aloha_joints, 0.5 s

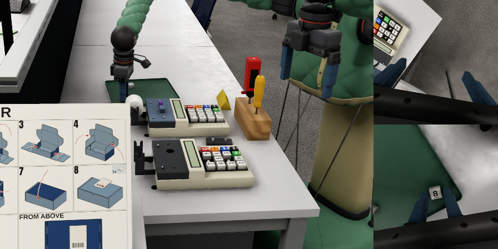R joints 98 58 -112 108 -91 74 -92, 732 -343 30, 0 0 -100, 63 78 0, 30. L joints 109 67 -91 103 -79 105 -143, 716 466 354, 0 0 -100, 0 100 0, 110. Torso joints 523. Base. Camera 1479 1145 711, -51 -74 -43, -84 55 5
[1.910, 1.172, -1.585, 1.797, -1.376, 1.826, -2.493, 1.00, 1.705, 1.015, -1.953, 1.886, -1.588, 1.290, -1.598, 0.27, 0.523, 0.000, 0.000, 0.000]

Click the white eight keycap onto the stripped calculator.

[1.910, 1.173, -1.585, 1.797, -1.376, 1.826, -2.493, 1.00, 1.700, 1.017, -1.953, 1.888, -1.598, 1.280, -1.596, 0.00, 0.523, 0.000, 0.000, 0.000]
